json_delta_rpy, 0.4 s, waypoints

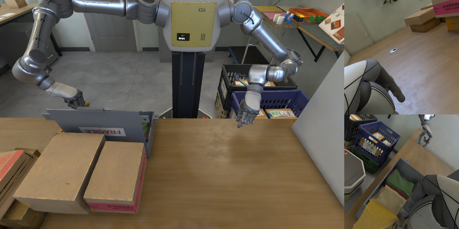R 519 -516 152, 0 0 -100, 2 100 0, 0, tips 17 43 133, 18 59 135, 7 49 68, -11 47 60. L 527 213 94, 13 -23 -96, -98 12 -16, 16, tips 15 -28 134, 16 -73 136, 7 -47 80, -11 -43 72. Base. Camera 1099 -71 682, -72 -3 -69, -3 100 -1

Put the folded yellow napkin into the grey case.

{"right": {"position": {"x": 1.1, "y": 87.2, "z": -58.2}, "rotation": {"roll": 0.0, "pitch": -0.1, "yaw": 0.0}, "thumb": {"thumb_x": 1.0, "thumb_y": 14.0, "thumb_z": -5.0}, "index": {"index_x": 2.2, "index_y": -14.3, "index_z": -5.9}, "middle": {"middle_x": 0.0, "middle_y": 0.1, "middle_z": 0.0}, "ring": {"ring_x": 0.0, "ring_y": -0.2, "ring_z": 0.5}}, "left": {"position": {"x": -0.1, "y": 0.2, "z": 0.1}, "rotation": {"roll": -0.1, "pitch": 0.0, "yaw": 0.0}, "grip": 0.16, "thumb": {"thumb_x": 0.3, "thumb_y": -0.5, "thumb_z": 0.0}, "index": {"index_x": -0.4, "index_y": 0.3, "index_z": 0.0}, "middle": {"middle_x": -0.1, "middle_y": 0.0, "middle_z": -0.1}, "ring": {"ring_x": 0.0, "ring_y": 0.2, "ring_z": -0.7}}, "base": {"forward": 0.0, "left": 0.1, "turn_left": 0.0}}
